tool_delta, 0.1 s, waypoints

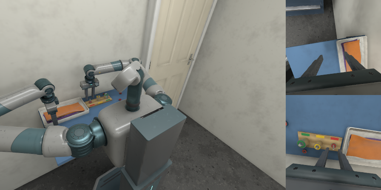R -330 745 951, -11 99 13, -78 0 -63, 39. L -463 709 654, -11 99 13, -62 -17 76, 90. Base. Camera 1620, 8 57 82, 99 -14 0

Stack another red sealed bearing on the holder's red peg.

R502485484500499500504 L500500500498500500500 B500500500
